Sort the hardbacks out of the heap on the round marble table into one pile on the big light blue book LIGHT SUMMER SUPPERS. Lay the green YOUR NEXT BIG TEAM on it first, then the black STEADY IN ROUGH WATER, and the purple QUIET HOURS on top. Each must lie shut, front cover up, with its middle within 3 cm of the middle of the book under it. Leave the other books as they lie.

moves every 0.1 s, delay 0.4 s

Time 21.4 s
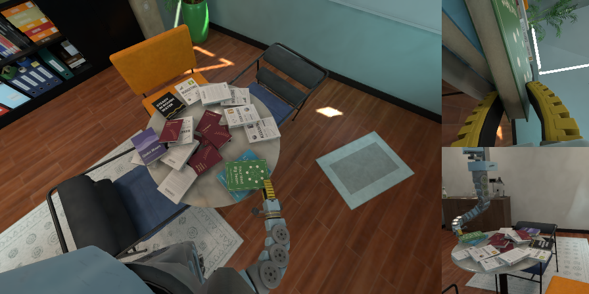C568 R554686275496521598499402521035e511663178

hold
R500500500
hold
R500500499
R500500493
R501500487
R502500480
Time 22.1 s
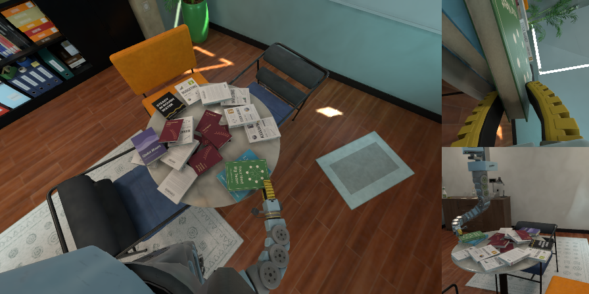C568 R554686275496521598499402521035e511663177

R502498476
R501490478499500500500
R501480483497500500504e496487490
R501469489495499500500e498485494
R500460493494499500505e501484496
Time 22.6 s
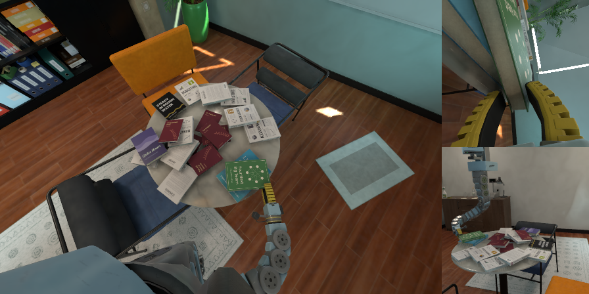C568 R554686268496521598498402521035e509662173

R500462495495499500500e502488498
R500467496496500500500e505488498
R500475498497500500500e505492499
R500484498498499500500e505499502
R500491499e504503503
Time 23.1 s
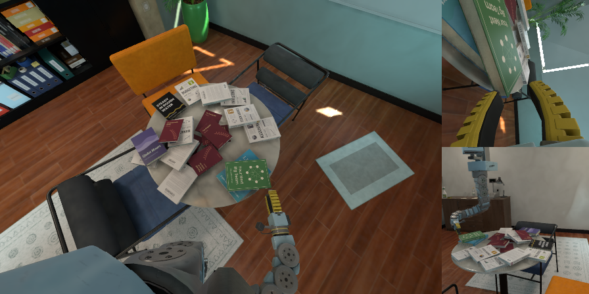C568 R554670260496530595498405530042e508653169

hold
hold
hold
R500495500e500496500
R500488500e500488500
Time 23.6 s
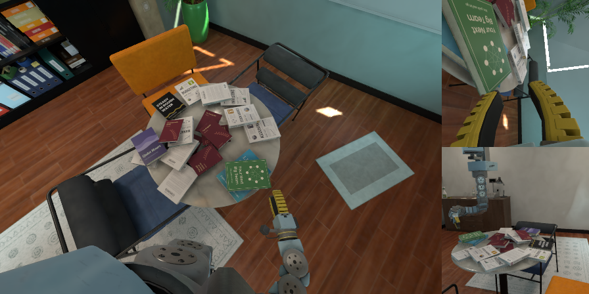C568 R554661259496535594498406534042e509651169

R500481500e500481500
R500476500e501477499
R500475500e501477499
R501477500e501479500
R500480500e500480501
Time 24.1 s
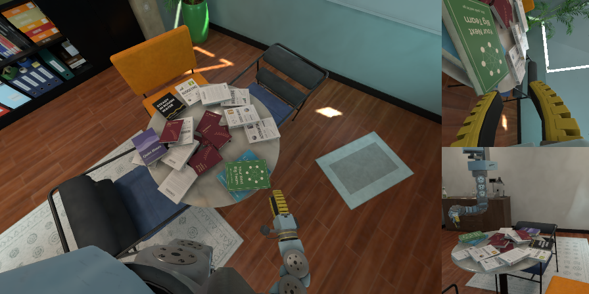C568 R554660259496534594498406534042e509650169

R500480500e500480500
R500483500e499481501
R500489500e498485501
Re498493501
hold
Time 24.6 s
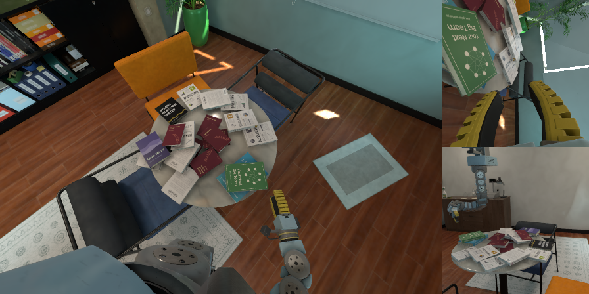C568 R554659259496534594498406534042e510649169

hold
hold
hold
B500501502
B500507510
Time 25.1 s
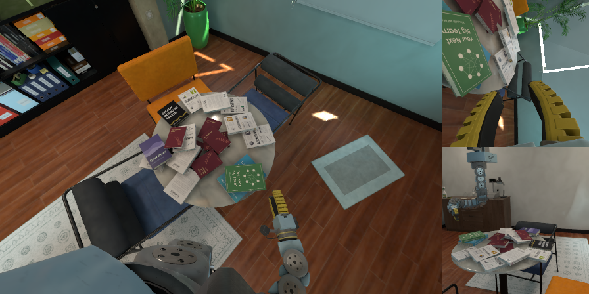C568 R554661259496534594498406534042e509651169

B500516522
B500525536
B501533548
B503541557
B505546564
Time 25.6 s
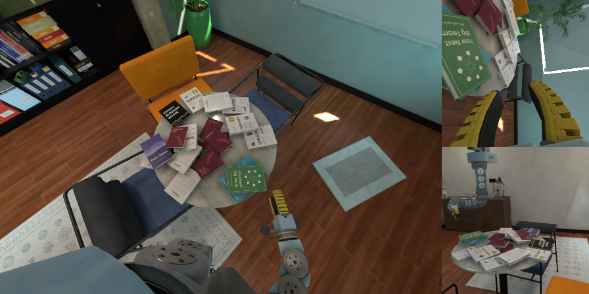C568 R555661259496534594498406534042e509651169

B508550570
B511551572
B513550572
B516548571
B517543566
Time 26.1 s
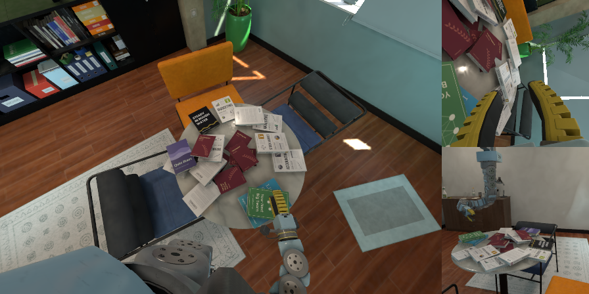C568 R554661259496534594498406534042e509651169

R501499500 B517538558
B516531549
B513523538
B510514526
B505507513
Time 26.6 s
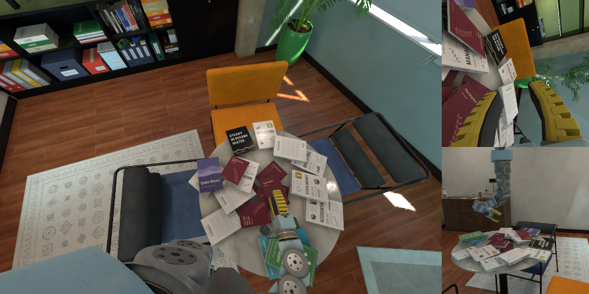C568 R554661259496534594498406534042e509651169

hold
hold
hold
hold
R500500501
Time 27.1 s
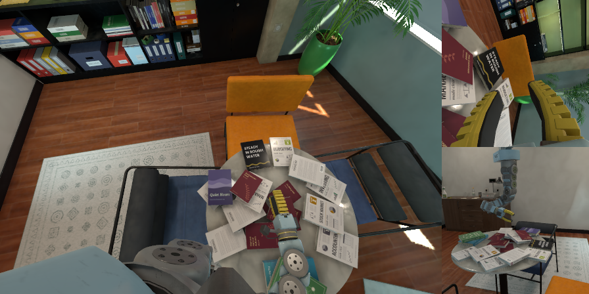C568 R554661259496534594498406534042e509651169

R504496504502501499500
R507492509504502498500
R512488516506503497500
R516484523508504496500
R522479529510506494500
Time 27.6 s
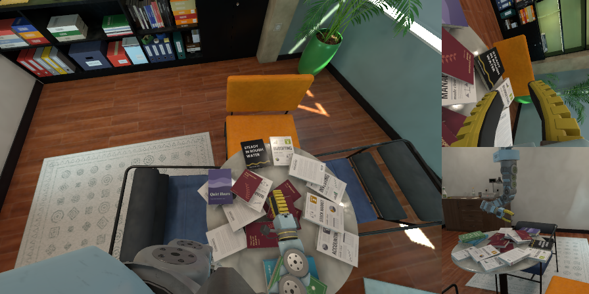C568 R555660260497533594498406533042e510651170

R525475533512507493500e514508520
R526472535513508494500
R525471536514508494500
R522471536515509495500
R520471536516510496500
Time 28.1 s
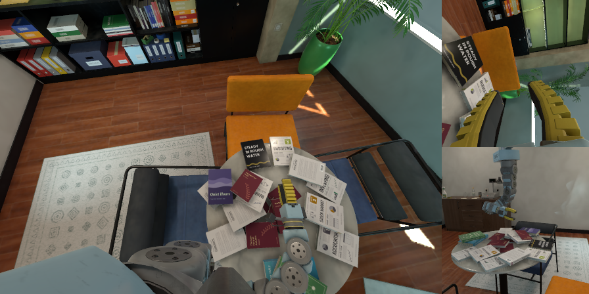C568 R566650273507517598491402517042e516656178

R518472534515510498500
R516474534515510499503e504510533
R513476533515511500500
R511479531515511502500
R508483530514511504500
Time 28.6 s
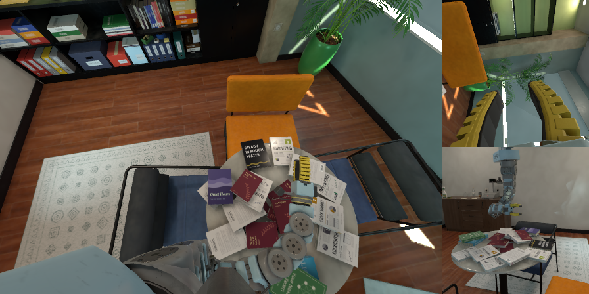C568 R579634293522489597484402492042e524662196

R506487530513511506500
R502492528513511507500
R499496528512512508500
R495501527510512510500
R491506526509511511500
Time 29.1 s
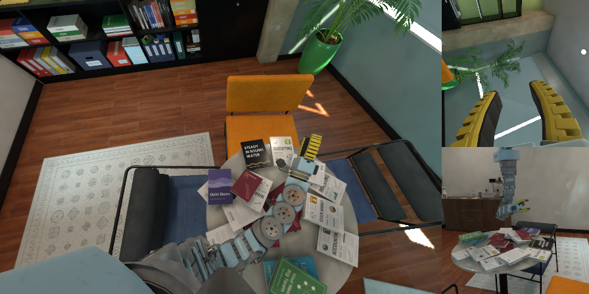C568 R585623310540466585485406469046e523668217

R486513525508511512500e463509542
R480518525506511513500e456507541
R475524522503511514500e455504534
R470529520502510515500
R465532518500509515500
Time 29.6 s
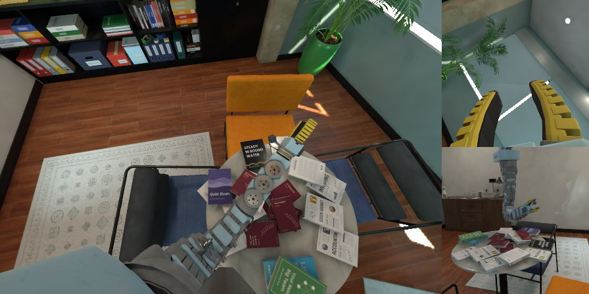C568 R582625325562460568494412454046e510673239

R462533515498509515500
R460534511497508514500
R459533508496507513500e461497509
R458531504495506512500e462496505
R456529501494505511500e462495502
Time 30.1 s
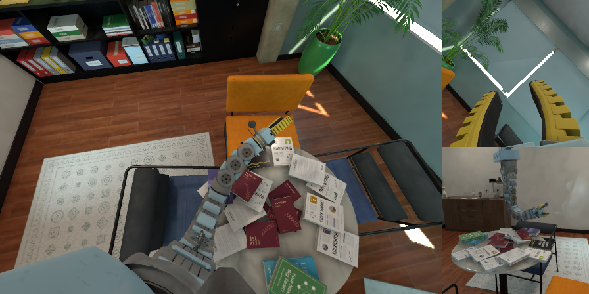C568 R565640335581478554509413451046e486674254

R455529497493505511500e463494499
R456528494492505510503
R456526492492504509500
R455524490492504508500
R456523486492504508500
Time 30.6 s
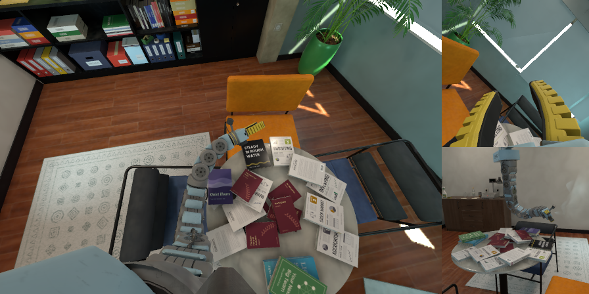C568 R541657337589502546524413458046e465672256

R455522484491503508500
R456521481490503507500e472492488
R457519479490503506500e474493487
R457517477490503506500e473491486
R457516474490503505500
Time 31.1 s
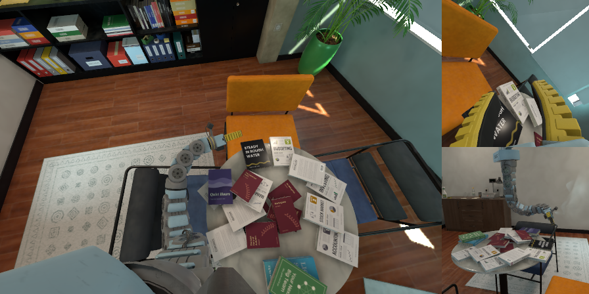C568 R516671331589522539535412470050e446668251

R458514472489502504500
R460513470489502504500
R461511467489502504500
R462509466489501503500e481489479
R463509464488502503500e483490480
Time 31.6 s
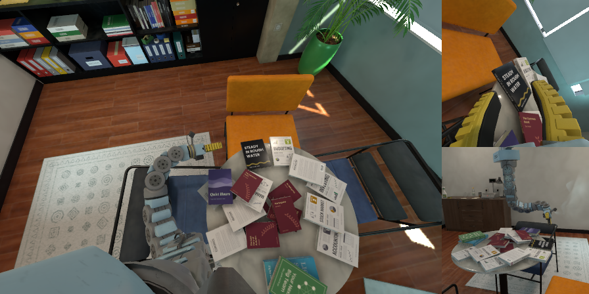C568 R492680318588538530543411485050e432663242

R465510464489502502500e481487480
R470515468491502498500e484491483
R478521474493502495500e489497489
R488525484496501492500e495506497
R495526493498501491500e500513504
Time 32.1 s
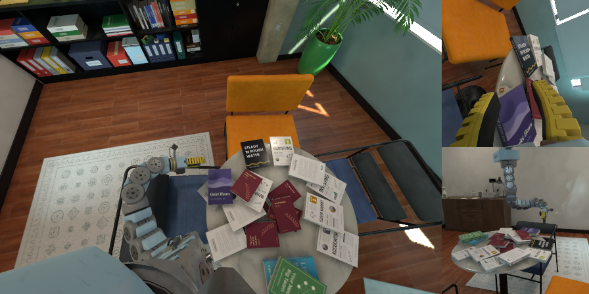C568 R471686298585548520548413503050e421657229

R501521498500501493500e502513507
R503514500501501496500e502508505
R502508499500500498500e501503502
Re500500501
hold
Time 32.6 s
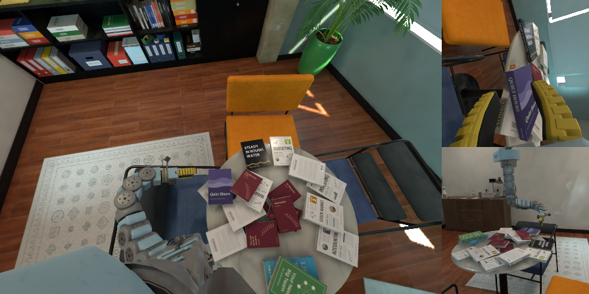C568 R464699290592536516535407508050e418661227

hold
R503503500500500499500
R506507501501500497496
R510511502501500494500
R513514502501500492494
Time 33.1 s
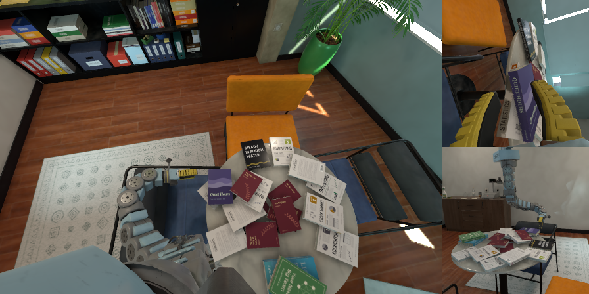C568 R464701290593534516533406508050e419662228

R516513502502500492500
R518511503502500494500
R517507504501500496500
R516502504
R516501503500500499500
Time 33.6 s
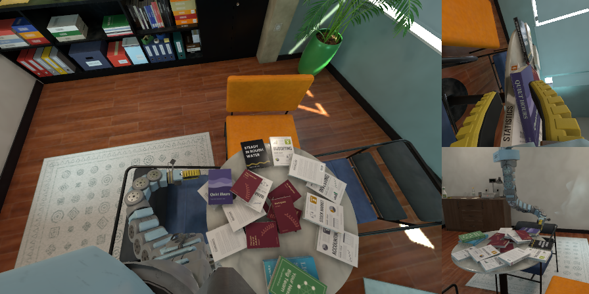C568 R471707291596522516522403506044e423670231

R517500502
R517500503500500499500
R516500503
R514500502500499499500
R511500501
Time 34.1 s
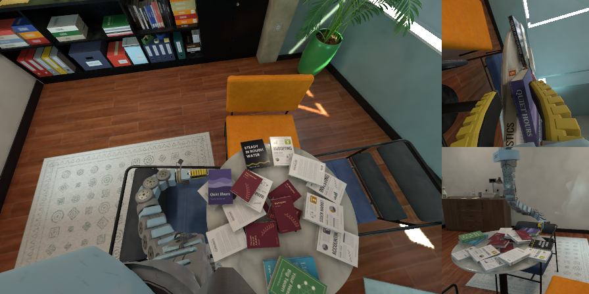C568 R480709293597518516517402505044e429674232

R506500501
R502499502501500500500
hold
R500500500500500500460
R500500499500500500460
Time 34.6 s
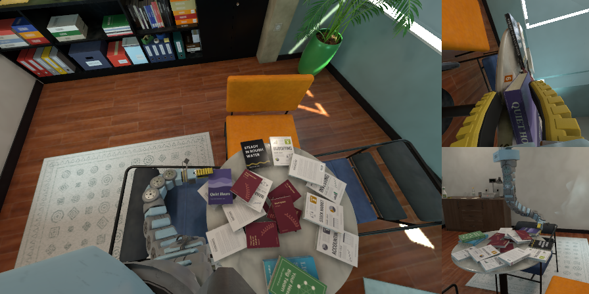C568 R487709294597516516516401505044e432676231

R500500500500500500460
R500500500500500500473
hold
hold
hold
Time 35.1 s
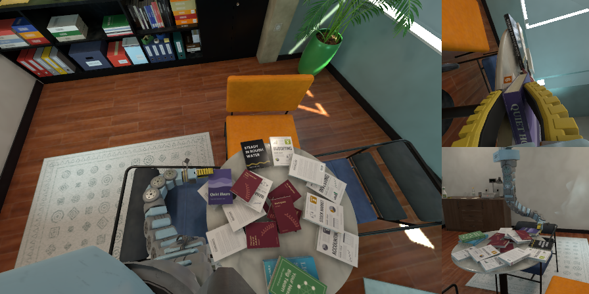C568 R487708294597516517515401504022e432676231

hold
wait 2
R499501501
R495501503
R490501505
R485501506
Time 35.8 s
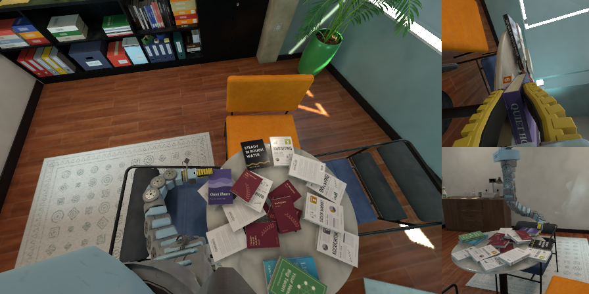C568 R487708294597515516515401504021e432676231

R486501506
R488501505
R492500504
hold
R500500500499500501524
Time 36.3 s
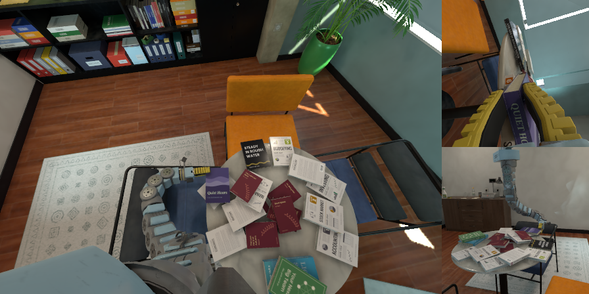C568 R482708296598515517514401503021e430675235

hold
hold
hold
R500500500
hold
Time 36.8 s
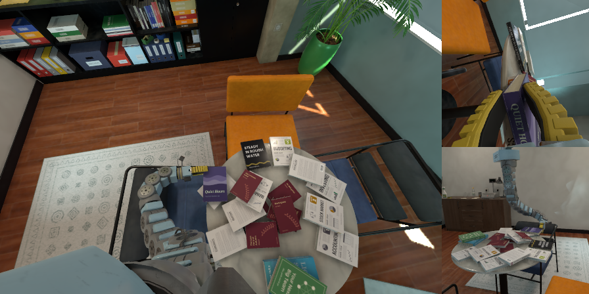C568 R480708297597516516515401504038e429674236

R497500500
R492500499
R485500497
R479501496
R475500496499500500503e490496503
R474497495499500501500
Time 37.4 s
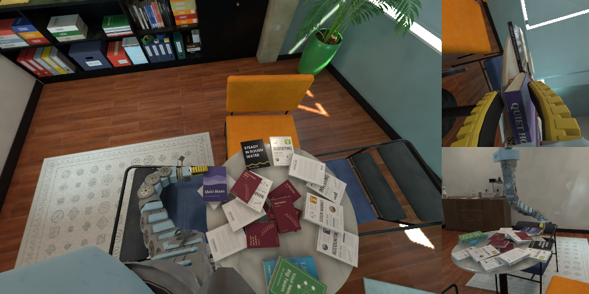C568 R479708297597516516516401504041e428674236

R478487496500501503504
R486474499499501507500
R492464500498500509500
R496461498498500509500
R497463498498500508500
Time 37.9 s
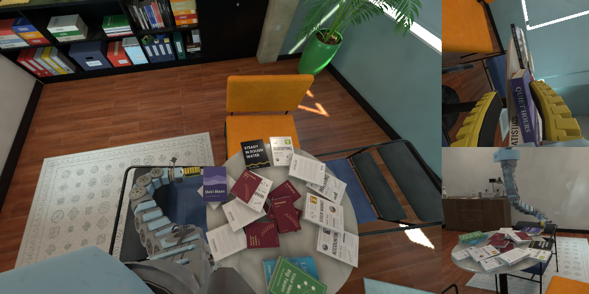C568 R466707295597517517517402505046e422670237

R497468500499500507500
R498475500499500505500
R499482500500500503500
R499489500500500501500
hold
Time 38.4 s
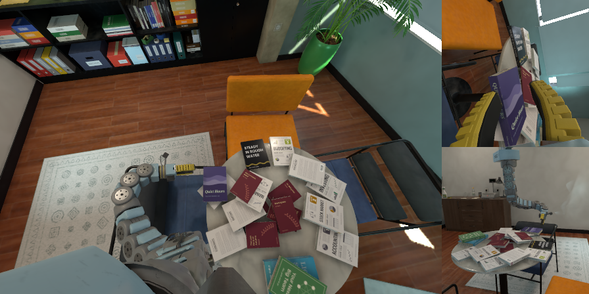C568 R463688294592535515534406508046e415654229

hold
hold
R500500500500500500500
R502501502
R506501506500501501500
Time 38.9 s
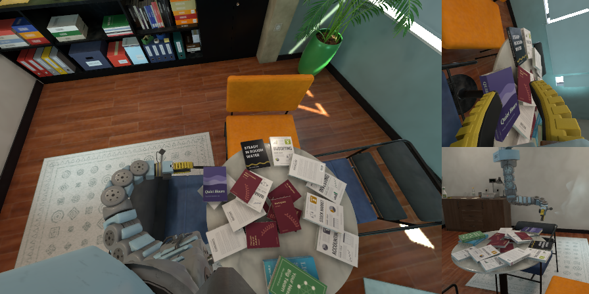C568 R462681294591539515539408508046e413650229

R512502511
R517504516500502501500
R523506521500503502500
R528506527500503503500e512507530
R532507529500504504500
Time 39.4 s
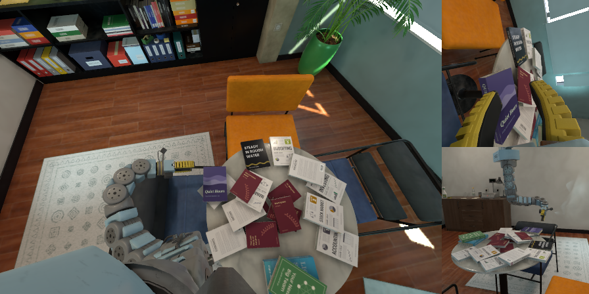C568 R465682297591540514539408508046e414650231

R534508531501504504500
R534509532501503503497
R534509532500503503500
R535508532500504504500
R535508532501504505500
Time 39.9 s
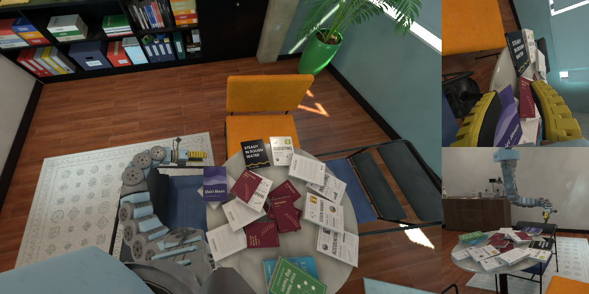C568 R481685311589545507544410504046e421653250

R534510531500503504500
R533512530500503502500
R530515527501503500497
R524521520500502497500
R518524513500501494500
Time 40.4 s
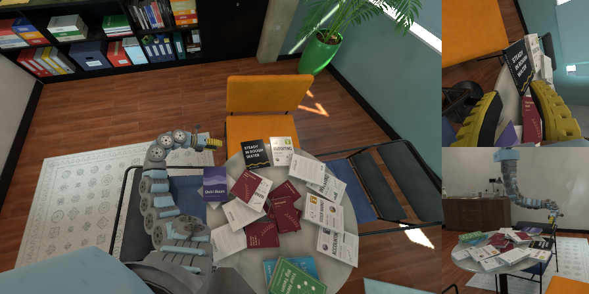C568 R501691329587549500549413501044e435654273

R512525508501500493500
R507523503500500493500e513515508
R504516501500500495500
R501509500500499498500
hold
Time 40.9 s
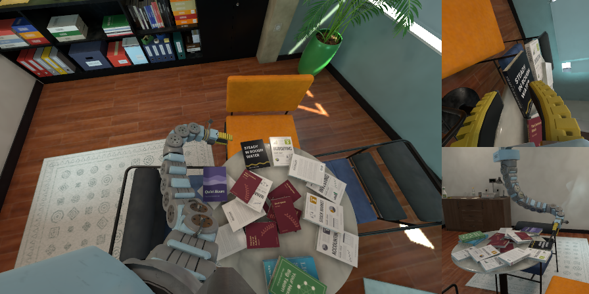C568 R513702339591541496541409498042e450660287

R500501500
R500499501501500500500
hold
hold
hold
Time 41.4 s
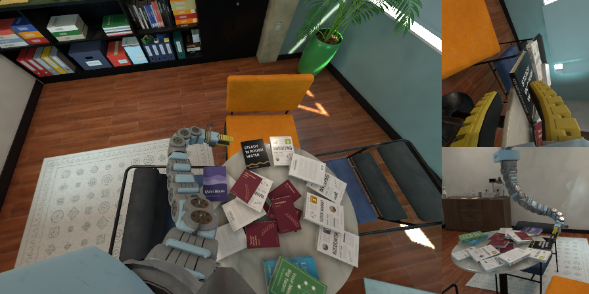C568 R515706339593536496536407499042e453662288

R503504501500500498500
R508509501500500496496
R513512501500500494500
R515514501499500492495
R517514500499500493500
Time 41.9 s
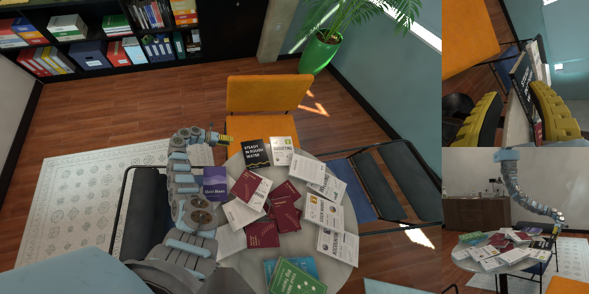C568 R515707339594535496535406498042e453663289

R518511500500500494500
R518508498500500496500e509502510
R518502501e508506501
R516503498500500500500e509506498
R517501500500500499500e509506498
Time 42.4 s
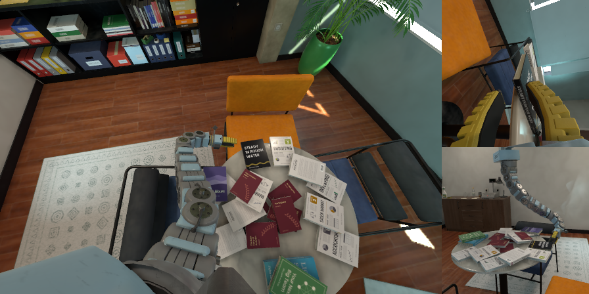C568 R524714339598521496521402500036e461662299

R516501500e509505498
R516501500500500499500e509503498
R515500500e509504498
R513500500e508504497
R508500499e505502498
